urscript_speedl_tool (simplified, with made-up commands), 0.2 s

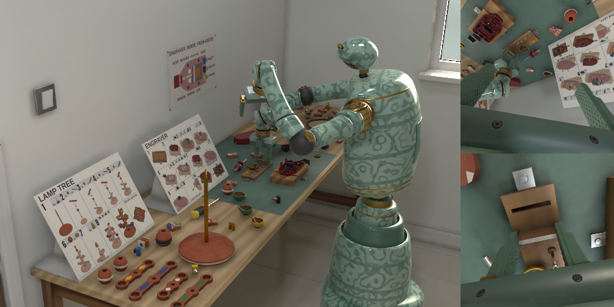R 152 1047 2504, 1 100 0, 89 -1 -46, 48. L 106 703 2160, -8 87 48, -98 1 -19, 110. Base. Camera 1079, 0 38 93, 100 -1 0

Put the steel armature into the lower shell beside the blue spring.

right: speedl(in_tool([-0.001, -0.002, -0.006, 0.00, 0.00, 0.00]), a=5)
right: rq_move(152)
left: speedl(in_tool([0.000, 0.000, 0.000, 0.00, 0.00, 0.00]), a=5)
left: rq_move(0)
set_base([0.000, 0.000, 0.00])
